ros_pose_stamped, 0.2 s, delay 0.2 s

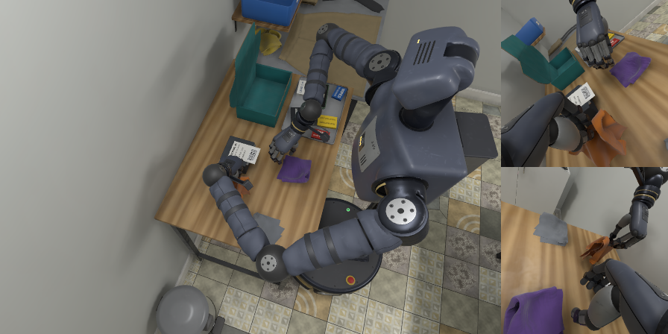R 333 -118 128, 0 0 -100, 75 67 0, 42, tips 15 18 124, 21 75 126, 4 75 125, -12 76 122, -27 78 109. L 507 -7 147, 0 0 -100, 27 96 0, 0, tips 16 -37 125, 22 -52 125, 4 -52 126, -12 -47 122, -28 -49 109. Base. Camera 386 500 1217, 6 -46 -89, -99 -11 -1
right_pose: {position: {x: 0.3330, y: -0.1182, z: 0.1276}, orientation: {x: 0.409, y: 0.913, z: -0.002, w: 0.000}}
right_gripper: {position: 0.0423}
right_thumb: {thumb_x: 0.0150, thumb_y: 0.0179, thumb_z: 0.1244}
right_index: {index_x: 0.0210, index_y: 0.0754, index_z: 0.1256}
right_middle: {middle_x: 0.0039, middle_y: 0.0749, middle_z: 0.1253}
right_ring: {ring_x: -0.0124, ring_y: 0.0758, ring_z: 0.1216}
right_little: {little_x: -0.0272, little_y: 0.0777, little_z: 0.1093}
left_pose: {position: {x: 0.5072, y: -0.0068, z: 0.1466}, orientation: {x: -0.135, y: -0.991, z: -0.002, w: 0.002}}
left_gripper: {position: 0.0000}
left_thumb: {thumb_x: 0.0161, thumb_y: -0.0374, thumb_z: 0.1246}
left_index: {index_x: 0.0221, index_y: -0.0521, index_z: 0.1255}
left_middle: {middle_x: 0.0042, middle_y: -0.0518, middle_z: 0.1259}
left_ring: {ring_x: -0.0124, ring_y: -0.0473, ring_z: 0.1218}
left_little: {little_x: -0.0280, little_y: -0.0491, little_z: 0.1090}
base: {forward: 0.0000, left: 0.0000, turn_left: 0.000}

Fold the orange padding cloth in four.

right_pose: {position: {x: 0.3330, y: -0.1184, z: 0.1277}, orientation: {x: 0.409, y: 0.913, z: -0.002, w: 0.000}}
right_gripper: {position: 0.0427}
right_thumb: {thumb_x: 0.0149, thumb_y: 0.0180, thumb_z: 0.1244}
right_index: {index_x: 0.0208, index_y: 0.0749, index_z: 0.1254}
right_middle: {middle_x: 0.0040, middle_y: 0.0746, middle_z: 0.1253}
right_ring: {ring_x: -0.0121, ring_y: 0.0759, ring_z: 0.1212}
right_little: {little_x: -0.0272, little_y: 0.0779, little_z: 0.1093}
left_pose: {position: {x: 0.5102, y: 0.0047, z: 0.1303}, orientation: {x: -0.135, y: -0.991, z: 0.004, w: 0.000}}
left_thumb: {thumb_x: 0.0174, thumb_y: -0.0623, thumb_z: 0.1141}
left_index: {index_x: 0.0201, index_y: -0.0390, index_z: 0.1197}
left_middle: {middle_x: 0.0050, middle_y: -0.0435, middle_z: 0.1219}
left_ring: {ring_x: -0.0124, ring_y: -0.0470, ring_z: 0.1217}
left_little: {little_x: -0.0279, little_y: -0.0491, little_z: 0.1090}
base: {forward: -0.0002, left: 0.0000, turn_left: 0.000}
